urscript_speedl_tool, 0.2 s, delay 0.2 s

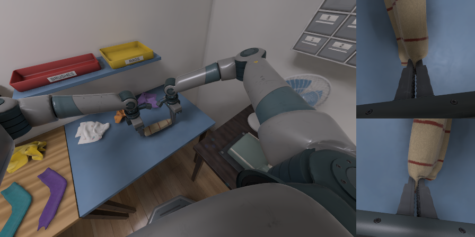R -32 605 506, 0 100 1, -54 -1 84, 5. L -221 604 401, 0 100 1, 53 1 -85, 4. Base. Head -23 49. Camera 647, 0 76 65, 100 0 0

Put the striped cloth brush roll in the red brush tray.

speedl(in_tool([0.000, 0.002, -0.020, 0.00, 0.00, 0.00]), a=5) # right
rq_move(242) # right
speedl(in_tool([-0.002, 0.001, -0.021, 0.00, 0.00, 0.00]), a=5) # left
rq_move(243) # left
set_base([0.000, 0.000, 0.00])
set_head([0.00, 0.00])
